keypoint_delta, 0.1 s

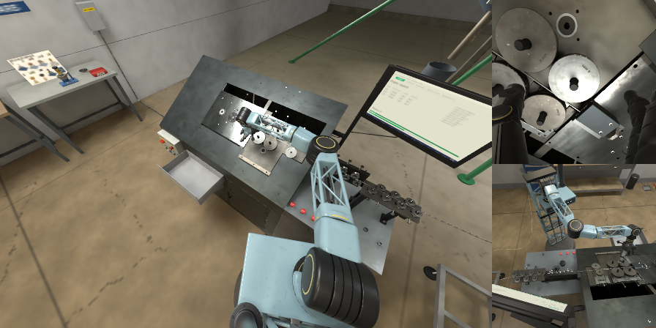R 78 828 906, 31 86 40, -95 31 7, 152, tips 0 -89 178, 30 120 161, 0 90 178, -30 117 164. Base. Camera 1939, 0 80 61, 100 0 0

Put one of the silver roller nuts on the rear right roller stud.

R500500500t500496498i500505496m500501500r500508493
